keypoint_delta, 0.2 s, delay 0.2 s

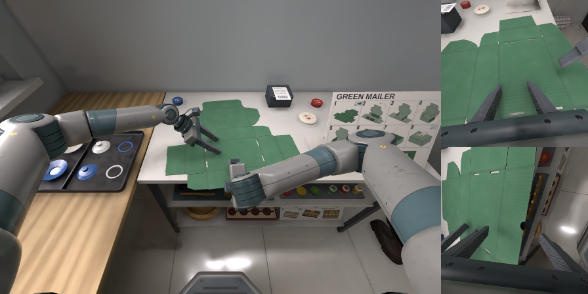R 46 616 363, -7 82 57, 11 57 -81, 128. L -16 603 537, 67 74 9, 13 0 -99, 64. Base. Head 0 49. Camera 623, 0 75 66, 100 0 0

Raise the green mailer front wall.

R500498497508546435491454565 L500505499500502496498502505 B500500500 E501500
